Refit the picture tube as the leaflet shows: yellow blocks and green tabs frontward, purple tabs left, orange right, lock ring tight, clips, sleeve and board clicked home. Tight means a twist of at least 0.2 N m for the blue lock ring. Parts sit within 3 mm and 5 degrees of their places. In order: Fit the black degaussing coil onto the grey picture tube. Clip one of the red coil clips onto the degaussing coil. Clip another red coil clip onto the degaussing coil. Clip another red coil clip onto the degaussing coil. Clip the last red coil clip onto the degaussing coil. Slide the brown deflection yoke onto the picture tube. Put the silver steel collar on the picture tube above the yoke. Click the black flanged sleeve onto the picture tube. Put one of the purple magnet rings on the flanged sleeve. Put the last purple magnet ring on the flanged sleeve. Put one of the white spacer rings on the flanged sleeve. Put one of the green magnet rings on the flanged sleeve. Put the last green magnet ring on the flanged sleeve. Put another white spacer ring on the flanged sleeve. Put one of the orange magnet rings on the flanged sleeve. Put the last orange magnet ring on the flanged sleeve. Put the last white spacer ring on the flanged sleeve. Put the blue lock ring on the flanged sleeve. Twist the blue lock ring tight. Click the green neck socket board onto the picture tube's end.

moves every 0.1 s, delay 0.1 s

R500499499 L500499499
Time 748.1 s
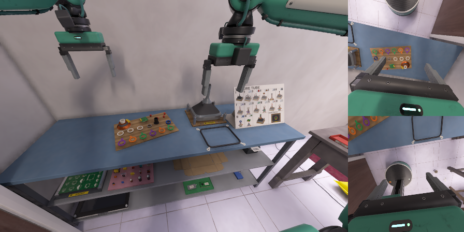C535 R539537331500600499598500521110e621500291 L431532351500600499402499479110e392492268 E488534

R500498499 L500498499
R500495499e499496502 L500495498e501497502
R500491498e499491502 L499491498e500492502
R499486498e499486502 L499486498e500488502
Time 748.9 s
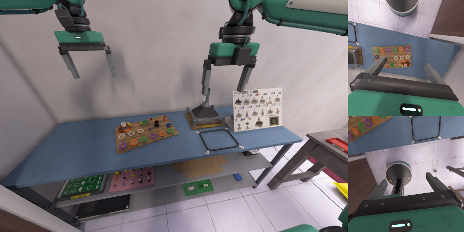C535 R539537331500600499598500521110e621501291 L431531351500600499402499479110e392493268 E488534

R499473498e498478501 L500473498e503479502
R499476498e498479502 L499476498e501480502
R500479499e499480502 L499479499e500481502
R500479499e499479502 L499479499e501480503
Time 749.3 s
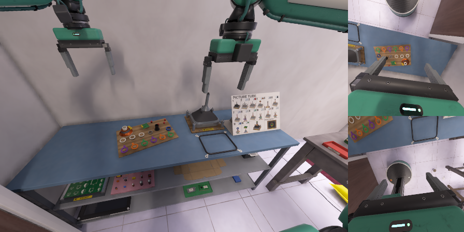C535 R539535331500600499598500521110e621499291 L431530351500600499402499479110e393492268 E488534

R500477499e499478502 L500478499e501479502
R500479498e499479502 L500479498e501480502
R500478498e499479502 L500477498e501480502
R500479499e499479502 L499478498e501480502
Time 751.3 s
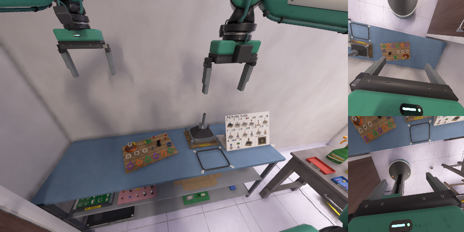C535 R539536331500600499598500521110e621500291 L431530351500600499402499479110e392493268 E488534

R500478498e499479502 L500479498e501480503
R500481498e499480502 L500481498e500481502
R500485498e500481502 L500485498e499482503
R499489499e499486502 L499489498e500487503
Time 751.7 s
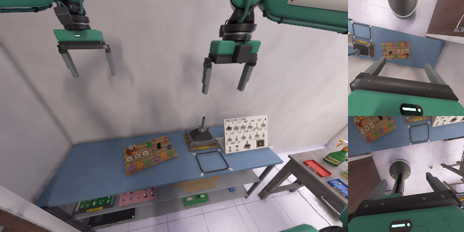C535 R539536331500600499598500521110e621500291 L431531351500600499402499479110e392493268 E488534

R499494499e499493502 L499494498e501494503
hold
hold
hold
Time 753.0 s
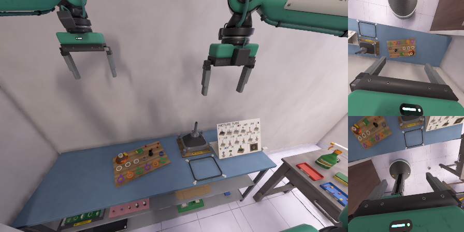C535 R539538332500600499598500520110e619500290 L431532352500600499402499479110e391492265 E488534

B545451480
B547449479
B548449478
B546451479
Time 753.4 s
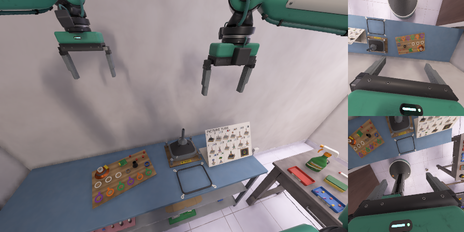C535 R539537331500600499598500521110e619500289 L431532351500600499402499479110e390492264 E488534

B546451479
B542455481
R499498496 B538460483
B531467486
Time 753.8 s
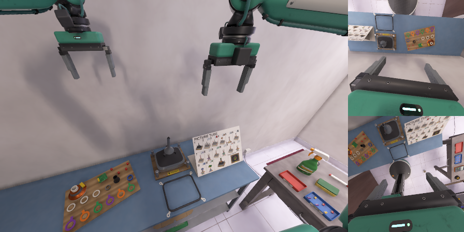C535 R539538330500600499598500521110e619499288 L431532351499600499402499479110e390492263 E488534

B525473489
B518481492
B511489495
hold
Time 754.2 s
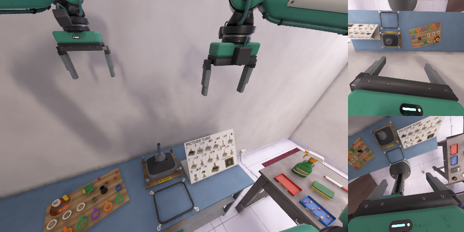C535 R538537330500600499598500521110e620499289 L430531350499600499402499479110e390492265 E488534

hold
hold
hold
hold
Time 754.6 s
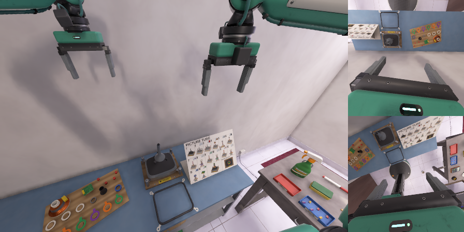C535 R539537330500600499598500521110e622499291 L431531351500600500402500479110e392492268 E488534

hold
hold
hold
hold
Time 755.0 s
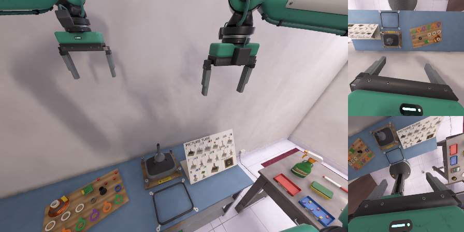C535 R539537331500600499598500521110e621499291 L431532351499600499402499479110e392492267 E488534

R498505497500500500460 L500505496500500500460
R498513499500500500460 L503513495500500500460
R498527500500499500460 L507526494500499500460
R496538500500498500460e502510509 L510537491500499500460e491507500
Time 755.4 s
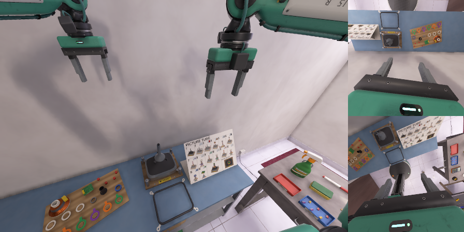C535 R538541331500600499598500521072e622500292 L432535350499600499402499479070e391493268 E488534

R495547499500498500466e502511510 L511546488500498500468e490507500
R494550498e501513513 L512549485e490509502
R494553498501499500500e500515515 L512551485e492510505
R495554499501498500500e498515516 L512552486500498499500e494511507
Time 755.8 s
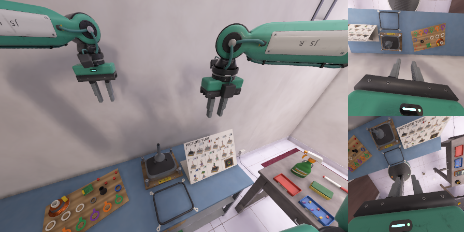C535 R536562331500600499597500523030e623505296 L437555345499600499403499477029e387495267 E488534

R495554500500498500500e496514517 L513552486e496511509
R495553500e494514518 L513551486500498500500e498511511
R494554499500498500500e492515520 L514552486e500512513
R494553499 L513551486501499500500
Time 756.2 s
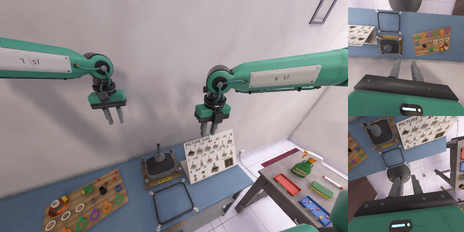C535 R534585331501600499597500525030e621511302 L443577340499600499403499474029e385499270 E488534

R495553499501498501500e494528525 L513552486500499500500e495524519
R495553499e494531525 L513551486500498499500e496526521
R494554499500498500500e490529525 L513552486
R494554499500498500500e490534524 L513551486500498500500e502525522
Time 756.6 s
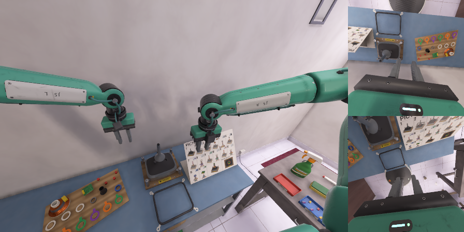C535 R532608331500600499596500528030e619521312 L448600335500600499404500472029e384507277 E488534

R495553499e490536523 L513551486e501532524
R495554499501499501500e490534520 L513552486501499500500
R495553499501498500500e490539519 L513551486501499500500e505532523
R495553498e489541518 L513551485500498500500e504539524
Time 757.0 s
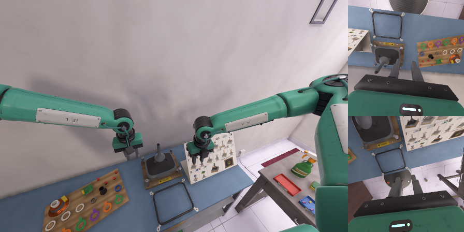C535 R530631331500600499595500530030e614534321 L454622329499600500404499471029e386517286 E488534

R495554499500498500500e486536517 L513552486500498499500e505540523
R494553500e484533515 L513552487e505544521
R494553500501498500500e488543511 L512552486501499500500e506544519
R495554499e489545509 L512552486501498500500e511543518
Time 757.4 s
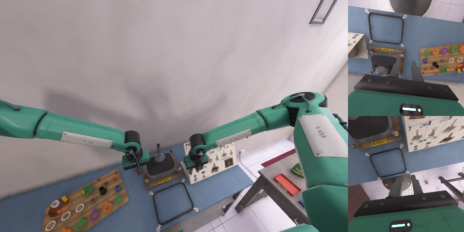C535 R527654331501600499595500532030e609550328 L460644324500600500405500469029e388534295 E488534

R495553499501498501500 L513550486500498500500e509548515
R495554499 L514552486e509553513
R495553499500498500500 L513552487501499500500e511548511
R495553499e488545500 L512553486501498499500e509553507
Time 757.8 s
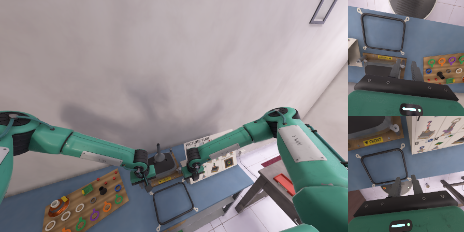C535 R525680331500600499594500535030e601570332 L466669318499600500406499466029e393558303 E488534

R495548500501499500500e491544497 L513552486e509554503
R498543499501499500500 L512551486500498500500
R498533499 L511545489e513543500
R499529498 L509542491e506546494
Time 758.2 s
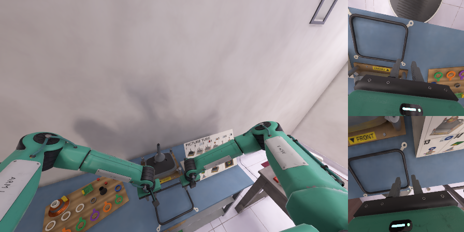C535 R524697331501600500593500537030e598583331 L471688313500600500407500464029e397574304 E488534

R499522499 L505536493e503540492
R499516499 L502530496
R500508499 L501522498
L500516499
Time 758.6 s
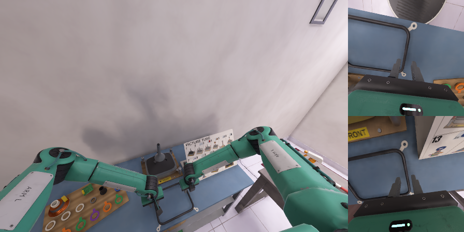C535 R524706331500600500593500537030e595590331 L473703311500600499407500464029e400590302 E488534

L500508500
hold
hold
L499499499
hold
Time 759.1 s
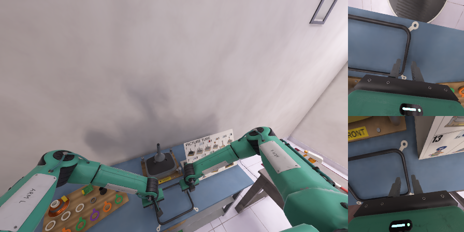C535 R524706331500600500593500537030e594590331 L473706311500600500407500464029e401593301 E488534

hold
R499498499 L500499498
L499498498
L499498498
R500499498
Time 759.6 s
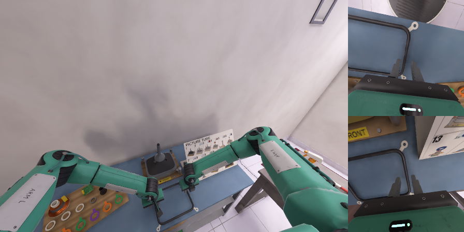C535 R524706331500600500593500537030e594590331 L473706311500600500407500464029e400593301 E488534

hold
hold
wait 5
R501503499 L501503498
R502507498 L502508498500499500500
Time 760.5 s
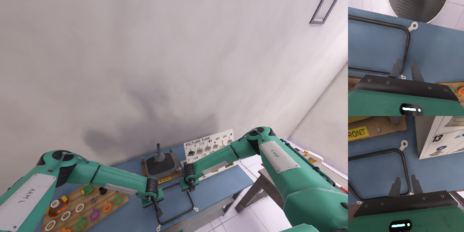C535 R524706331500600500593500537030e594590331 L473706311500600500407500464029e400593301 E488534

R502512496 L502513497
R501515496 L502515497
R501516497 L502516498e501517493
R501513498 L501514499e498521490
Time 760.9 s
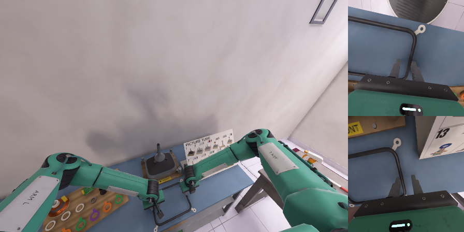C535 R524712330500600500593500537030e593594330 L474712310500600500407500463029e402599300 E488534

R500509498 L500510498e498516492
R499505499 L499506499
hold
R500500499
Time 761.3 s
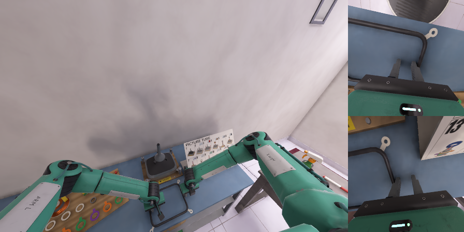C535 R525715330500600500593500537030e592596329 L474716310500600500407500463029e402603298 E488534

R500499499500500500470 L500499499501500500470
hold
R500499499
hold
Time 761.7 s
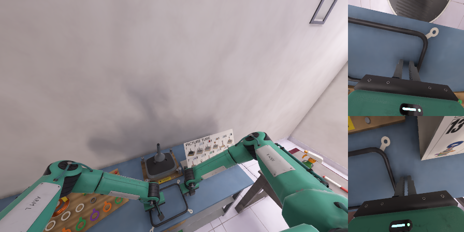C535 R524715330500600500593500537000e592596329 L474716310500600500407500463006e402603298 E488534

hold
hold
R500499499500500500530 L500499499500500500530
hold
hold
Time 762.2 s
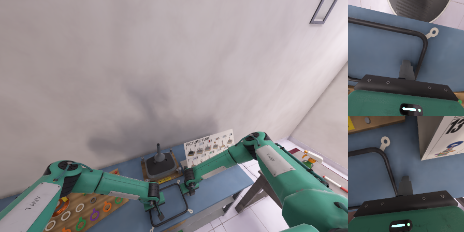C535 R525715330500600500593500537004e592596329 L474716310500600500407500463008e402603298 E488534

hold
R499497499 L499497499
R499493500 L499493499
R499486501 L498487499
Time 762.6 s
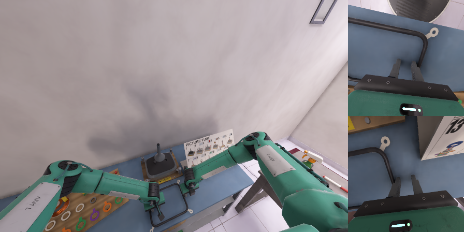C535 R525715330500600500593500537030e592596329 L474715310500600500407500463030e402603298 E488534

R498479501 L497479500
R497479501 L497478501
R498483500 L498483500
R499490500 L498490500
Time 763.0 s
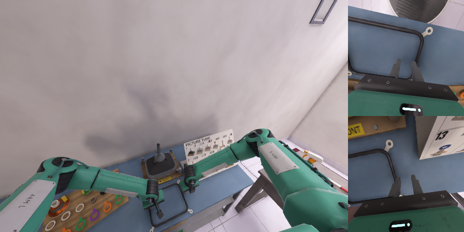C535 R524708331500600500593500537030e594592330 L473708311500600500407500463030e399598298 E488534

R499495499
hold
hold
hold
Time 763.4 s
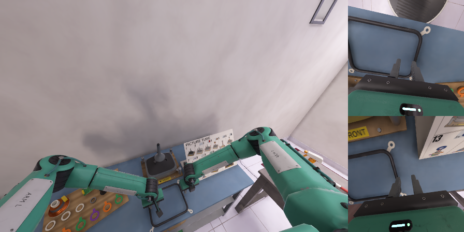C535 R524706331500600500593500537030e595590330 L473706311500600500407500463030e398597299 E488534

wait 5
R497499498 L496499497
R492499496 L492499496
R486499493 L486499493
R482499491 L482499492
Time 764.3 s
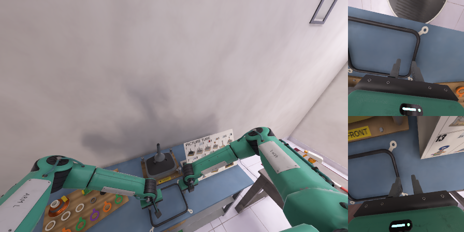C535 R521706330500600500593500537030e594591331 L471706310500600500407500463030e397596298 E488534

R484500492 L483500492
R488500494 L489500494
R495499497 L495499497
hold
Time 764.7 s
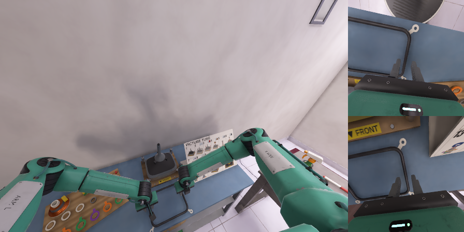C535 R516706328500600500593500537030e589593332 L465706307500600500407500463030e392596296 E488534

hold
hold
hold
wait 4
R500503498 L500503499
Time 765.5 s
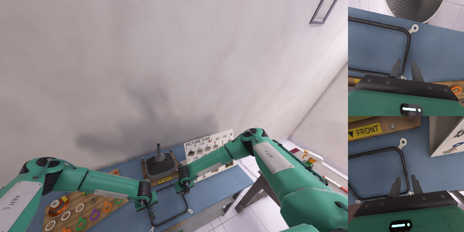C535 R516706328500600500593500537030e589593332 L465706307500600500407500463030e391595295 E488534

R500508498 L500508500
R500513499 L501513500500501500500
R499515499 L501516500
R500516499 L501516499
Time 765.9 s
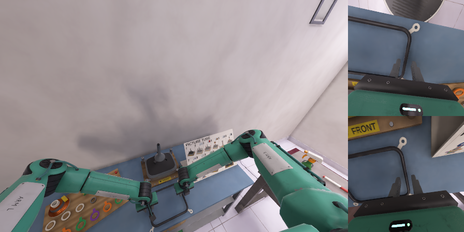C535 R516710328500600500593500537030e588595331 L465710308500600500407500464030e392597295 E488534

R500514499 L499514499
R500509499 L499510499
R500505498 L500505499
L501501499
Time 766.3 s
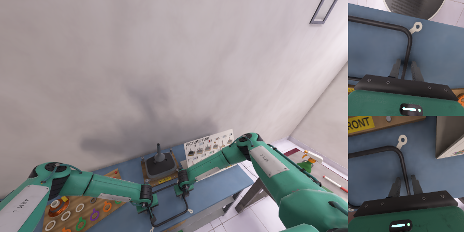C535 R516715327500600500593500537030e586599330 L465715308500600500407500464030e394601295 E488534

L500500499
hold
R500499500500500500470 L500499499500500500470
L500499499
hold
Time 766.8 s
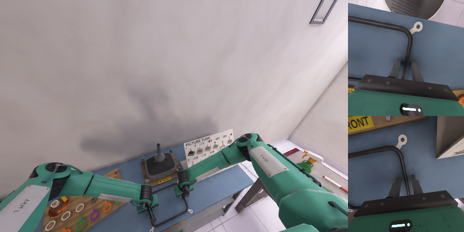C535 R516715327500600500593500537029e586599330 L465716308500600500407500464028e395602295 E488534

hold
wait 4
R500495499 L500495499
R500488498 L500488499
R500478499e503484505 L500478499
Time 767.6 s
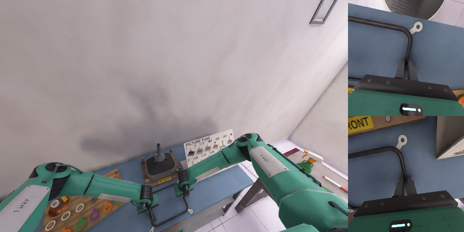C535 R516715327500600500593500537010e586599330 L465715308500600500407500464010e394601295 E488534

R500468499 L500468499
R499457499 L500458499e489472505
R500450498 L500450499e487466505
R500445499 L500445499e487464504
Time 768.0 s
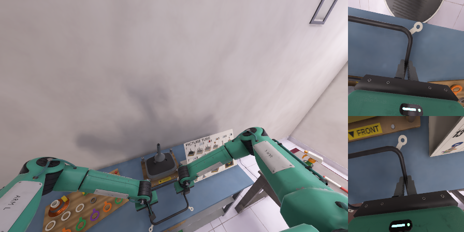C535 R516703327500600500593500537010e589590332 L465703308500600500407500464010e391593296 E488534

R500443499 L500443499e487464502
R499443499 L500443498e487465500
R499443498 L500443498e488464499
R500442499 L500443498e489464498
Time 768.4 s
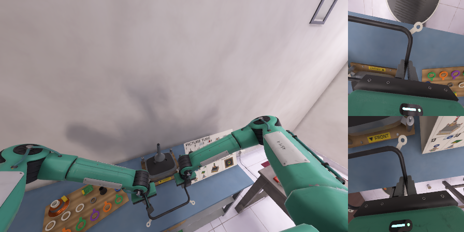C535 R516680327500600500593500537010e595576334 L465680308499600500407500463010e385579297 E488534

R500443499 L500443499e490463497
R499444503 L499444502e490465496
R497446507 L498445507
R495449518 L495449517
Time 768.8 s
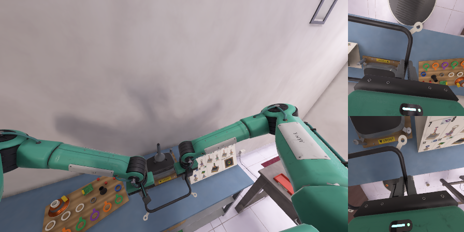C535 R516656328500600500593500537010e600562333 L465656308499600500407500463010e381563296 E488534

R492456528 L493456527
R489466539 L489466539e496481495
R486477547 L487477547e499489498
R485488551 L486488551500500499500e502496501
